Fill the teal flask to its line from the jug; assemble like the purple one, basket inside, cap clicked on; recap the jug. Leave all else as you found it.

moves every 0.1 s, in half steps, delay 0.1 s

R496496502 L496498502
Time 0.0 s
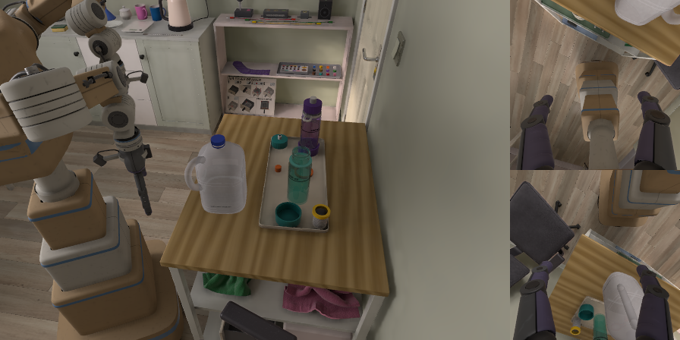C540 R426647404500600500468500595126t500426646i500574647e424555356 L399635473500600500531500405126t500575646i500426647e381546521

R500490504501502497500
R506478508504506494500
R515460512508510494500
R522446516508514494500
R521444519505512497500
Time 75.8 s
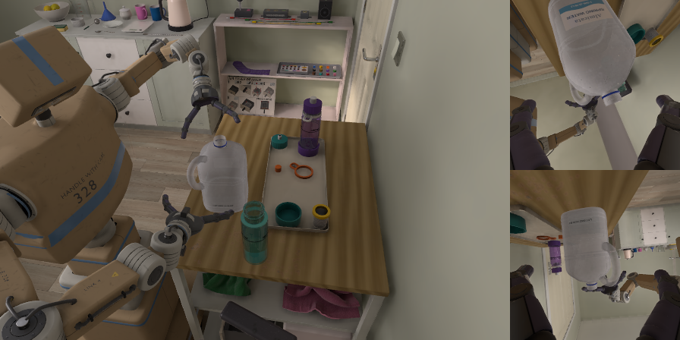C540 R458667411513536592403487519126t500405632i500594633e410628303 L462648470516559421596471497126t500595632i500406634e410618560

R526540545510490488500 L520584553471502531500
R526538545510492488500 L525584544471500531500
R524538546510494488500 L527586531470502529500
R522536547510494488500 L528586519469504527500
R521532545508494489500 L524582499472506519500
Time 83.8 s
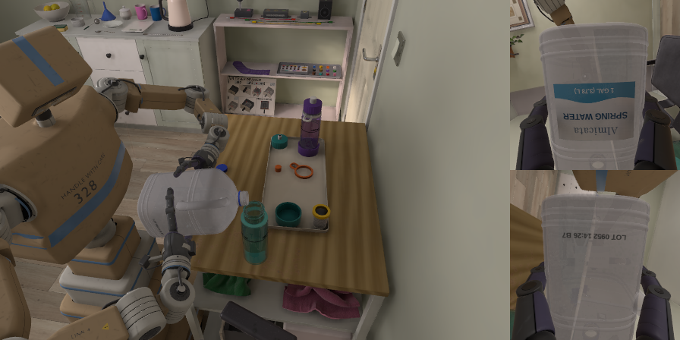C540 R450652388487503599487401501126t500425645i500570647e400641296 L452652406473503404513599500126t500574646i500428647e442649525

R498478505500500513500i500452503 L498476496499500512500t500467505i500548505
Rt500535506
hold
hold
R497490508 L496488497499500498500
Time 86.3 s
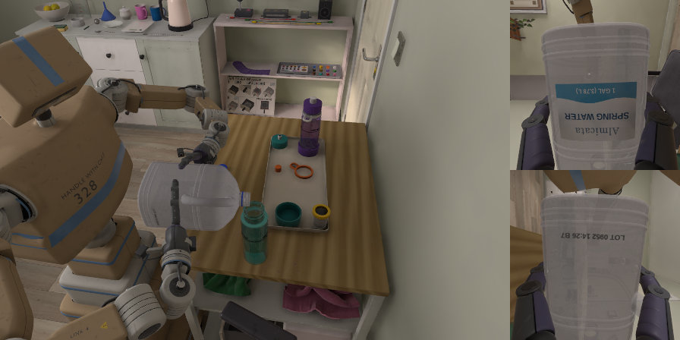C540 R451645388487499599504400499126t500424645i500568647e401642297 L452645406473499404495600500126t500575645i500430648e442648525

hold
hold
hold
hold
hold
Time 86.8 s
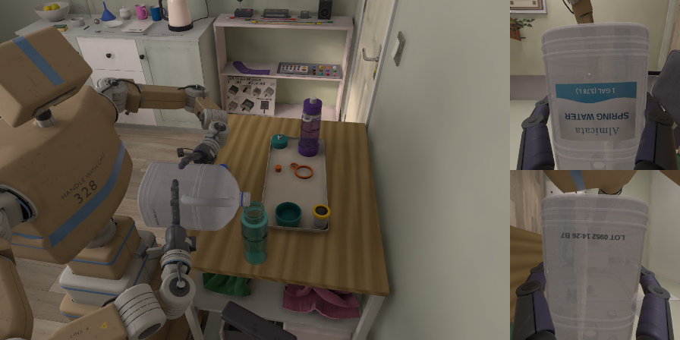C540 R451645388487499599504400499126t500424645i500568647e401642297 L452645406473499404495600500126t500575645i500430648e442648525

hold
hold
hold
R495502507498500492500 L495502496500502491500
R494514505498500483500 L494514496500502482500
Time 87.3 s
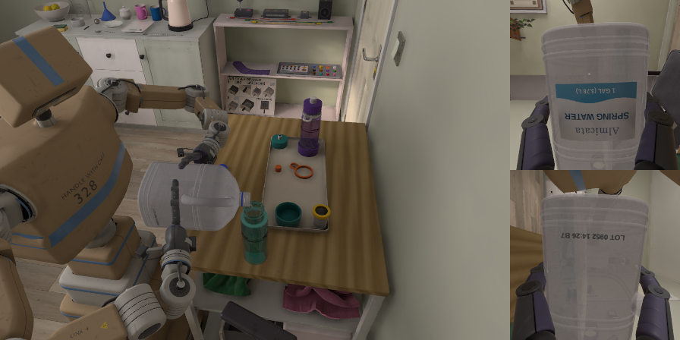C540 R451645388487499599503400499126t500424645i500568647e401642297 L452645406473499404496600500126t500575645i500430648e442648525

R494520505497498477500 L492518497499500476500
R493520508497498472500 L492518497499500471500
R493520508495500469500 L493518499497500468500
R495516507497500468500 L495516498496500466500
R496512506497500472500 L495510496499500471500
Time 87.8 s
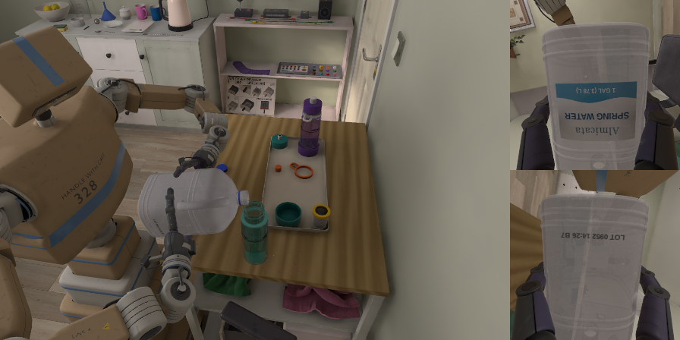C540 R450653388487504599481402501126t500424645i500568647e401641296 L452653407473503404518598498126t500575645i500430648e442648526

R498506505496500479500e507486501 L498504496500500478500
L496498497
R496494506498500496500
hold
hold
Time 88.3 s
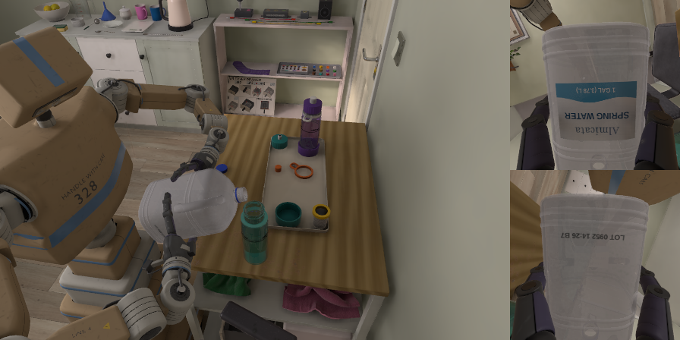C540 R450655388487506599470405502126t500424645i500568647e401640296 L452655407473506404530595498126t500575645i500430648e442648526

hold
hold
hold
hold
R496490518499498498500 L495488507500498496500
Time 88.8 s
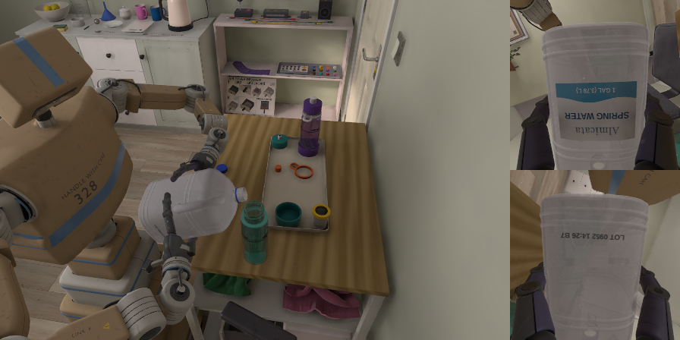C540 R450655388487506599470405502126t500424645i500568647e401640296 L452655407473506404530595498126t500575645i500430648e442648526

R496486531498498496500 L493484522
R500486552499498494500 L497484542499498494500
R505488567498500492500 L502486557499498489500
R511490582498500487500 L510488571499500485500
R512492588498502483500 L513490579498502483500e475468547
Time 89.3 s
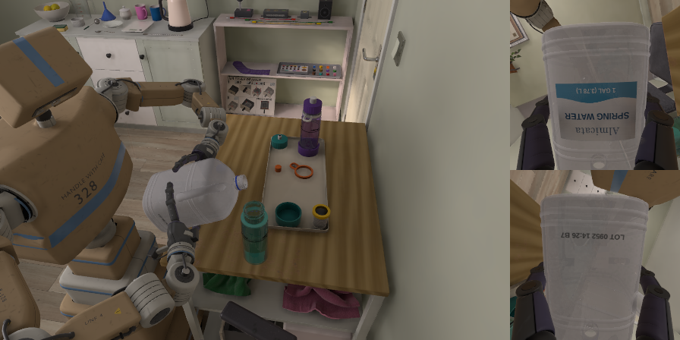C540 R451654399486507599465406502126t500424645i500568647e405641300 L452654417475507403534594498126t500575645i500430648e438646533

R514496592497504481500 L516496584499504480500
R513500595497506477500 L516500584499504476500
R513506590497506472500 L514504580499506471500
R513510590496508466500e538498552 L517508581498506465500
R515514587495508460500 L519512576496506457500
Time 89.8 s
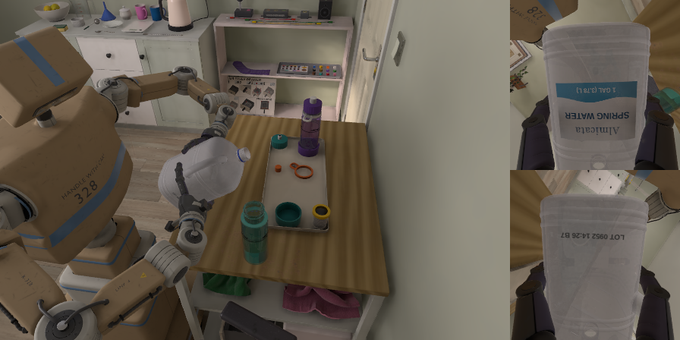C540 R456657422491511599446416504126t500424645i500568647e416643312 L457657440473511404553585495126t500576645i500430648e429640546

R516516579494506454500 L520516569495506451500
R522520570493504443500 L524520560493504443500
R529522561491502435500 L528522551493500434500
R533526546492500432500 L528526537494498431500
R533532537492498432500 L528532528493496429500
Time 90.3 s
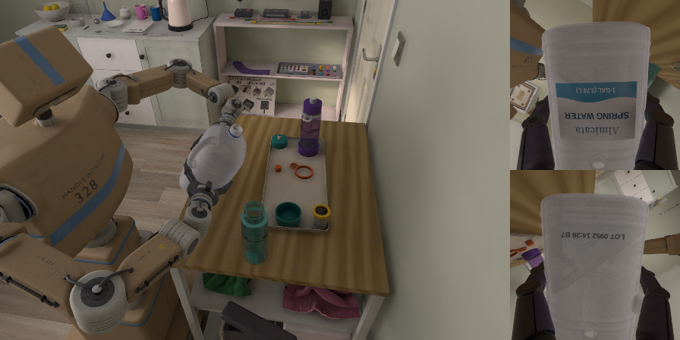C540 R462664440501518598413452510126t500425645i500568647e424642325 L465664458479518404587549490126t500575645i500430648e424635551

R532544526495496437500 L525544518494494436500
R527552518496496448500 L521554510495494446500
R520554512497498463500 L513556503496496462500t500465505i500546503
R511546508500500478500 L506546499499498476500
R505532504501500488500 L502534495500498487500
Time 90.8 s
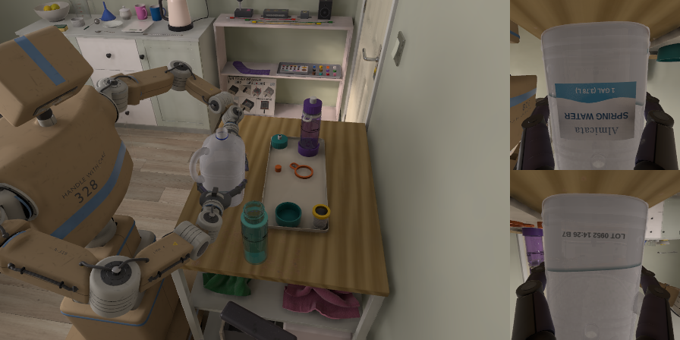C540 R470680445506521598400496507126t500425645i500569647e427645335 L471679463492521403600505492126t500575645i500430648e422637552

R501522502499502494500 L499522494
R499514503 L497516495
R499510503 L495512496
R499504503 L495504494499500498500
L495502494
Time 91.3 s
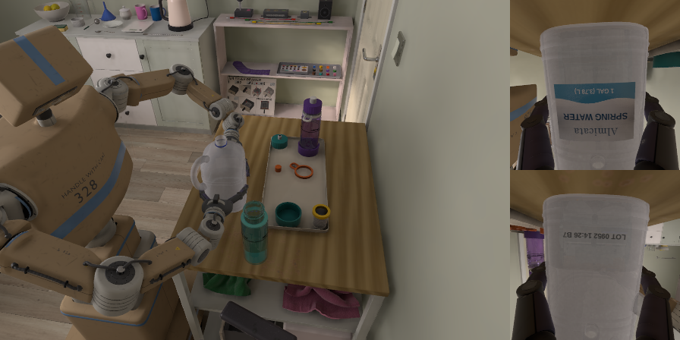C540 R471686445507521598400500507126t500426646i500569647e426649338 L472686463493521402600500493126t500574645i500429647e424640550

hold
hold
hold
hold
R496502500t500531505i500457503 L494502496t500481505i500526505
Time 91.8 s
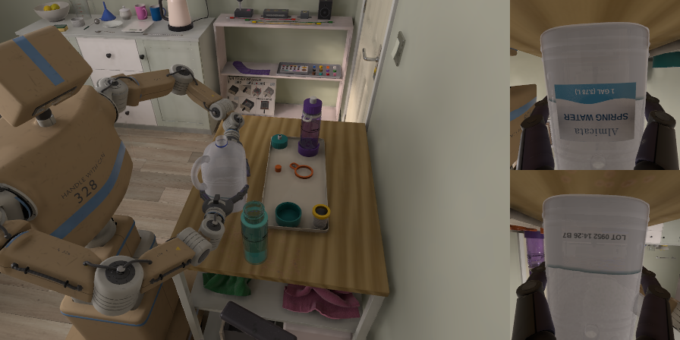C540 R471686445507521598400500507126t500426646i500569647e426650338 L472686463493521402600500493126t500574645i500429647e424641550

Rt500511503i500482503 Lt500498501i500502501
Rt500490494i500511494 Lt500502500i500498500
R496500500500500500500t500482489i500522488 Lt500503500i500496499
Rt500481487i500524486 Lt500507497i500491496
Rt500488491i500518490 Lt500519487i500479486
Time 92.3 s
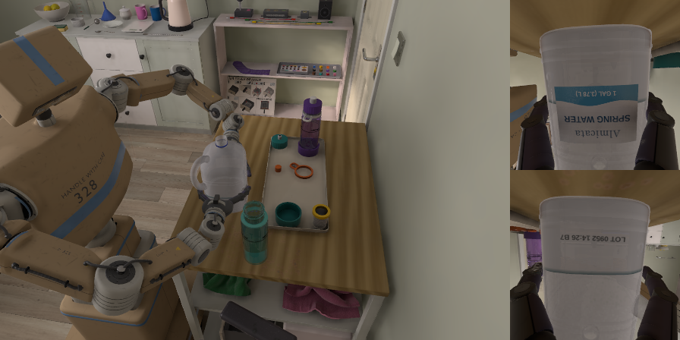C540 R471686445507521598400500507126t500414639i500582641e426650338 L472686463493521402600500493126t500580644i500426647e424641550

Rt500497497i500506496 Lt500517486i500483489
R496496497t500501501 L498496501t500511491
R495496491 L499494516t500500499
R494494485498502501500 L501490533t500497503
R493486477495502503500e503476480 L503484555499502498500
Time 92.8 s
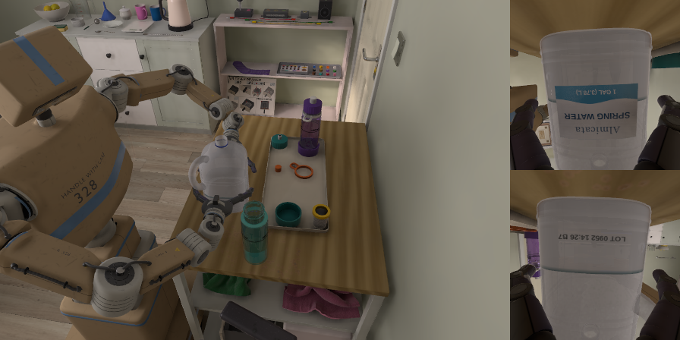C540 R470686444507521598400500507126t500407634i500592634e426650337 L472686465493521402600500493126t500595632i500408635e423641550

R490480467491500505500 L506476578t500498501i500500499
R487476462488500506500 L512460593497504495500
R485470458486502507500t500506505i500494505 L515446600496506493500t500491506i500508505
R485470463486502507500t500512509i500488509 L521430575495510489500t500488508i500511508
R487472466486502507500t500512508 L524416546493512486500t500489508
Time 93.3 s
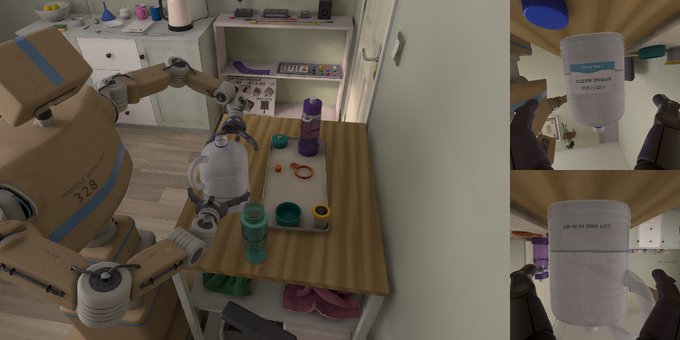C540 R468681435508531595401496510126t500410636i500590636e426641328 L475677488491519402599496490126t500589637i500411637e421635553

R487470466484502508500t500513508i500487508 L527400509489512483500t500490507i500511507
R483466464484502508500t500511505i500487506 L528390476488512481500t500491505i500512506
R483464462484502508500i500487504 L527388448490512480500t500491503i500512504
R484464461484504508500t500507501i500489502 L524390429490510480500t500491501i500511502
R484462461483504506500i500487500 L521398417491508482500i500514501
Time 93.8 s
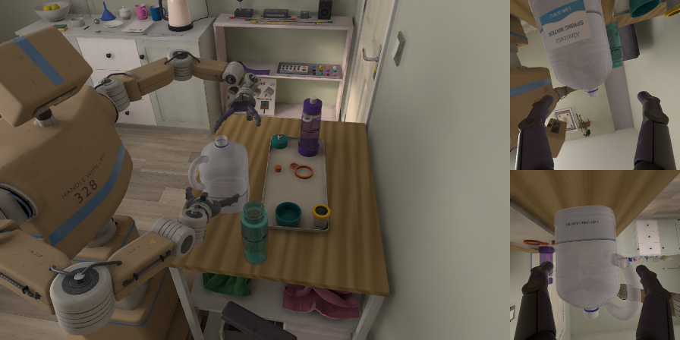C540 R464673426508545589401490514126t500428646i500571647e424628320 L483650485483513402596478481126t500573646i500428646e427626549

R484460461483504506500t500505500i500489500 L520402411492506484500t500496500i500511500
R485462458483504506500t500509500i500489500 L518408408495502487500t500493500i500505500
R487460457485504506500t500510500i500490500 L515412402499500489500t500494501
R487460457487504505500t500509500i500496500 L512416401502496490500t500493502i500511501
R487460457488504504500t500507500i500496500 L511420400505492493500t500499500i500501500
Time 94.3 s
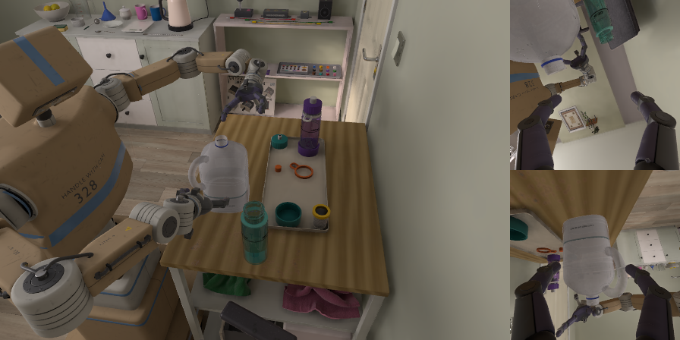C540 R461664415509558581403487520097t500440647i500554647e419615314 L488625461480511403591466478107t500563646i500440647e435620541

R489460456488504504500t500507500i500497500 L508422397512488496500t500498499
R491460455490504503500t500499500i500496500 L503430397516484501500t500499499i500499500
R491460455491504500500t500507501i500481500e475462486 L499440397521476505500t500491501i500516501
R490460454491504500500t500502500i500499500 L496450396525468510500t500499500i500499500e505434457
R490460454491502500500t500504499 L489466404529458512500i500496499e499432458
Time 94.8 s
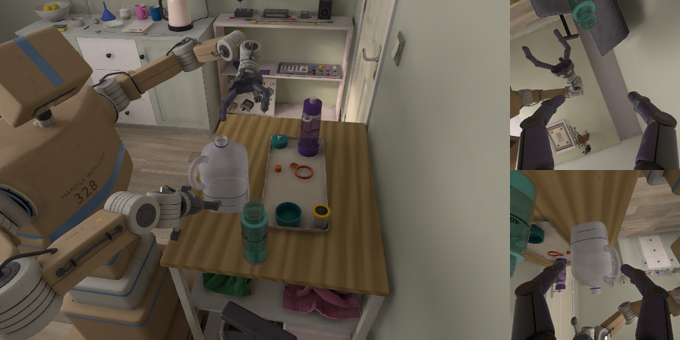C540 R459654402511566575404487526080t500447647i500544647e412605309 L491608433494525403594469486091t500557647i500449648e441608529

R492460454493502499500 L485484413529450517500
R495460455495502498500 L479506423528442519500
R495460455496504497500 L475524434524438521500
R494460454495504496500 L469544444522436520500
R494462454495502494500 L465560455517436520500
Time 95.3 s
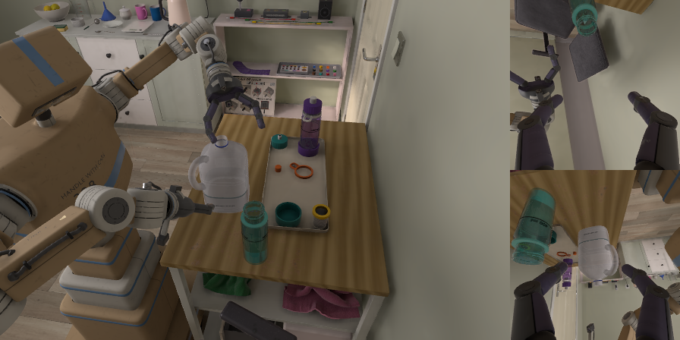C540 R458644390515569571405490529084t500449646i500550647e404599303 L487609412532550419595484528101t500560646i500442647e440592517

R495462455495500494500 L467576466512436519500
R495460455496500493500 L467588472510438515500e496468401
R496460457496502493500 L470596477505442511500
R496460457495502491500 L471602479502444508500
R496460457495500489500 L479606481498448505500e482498374
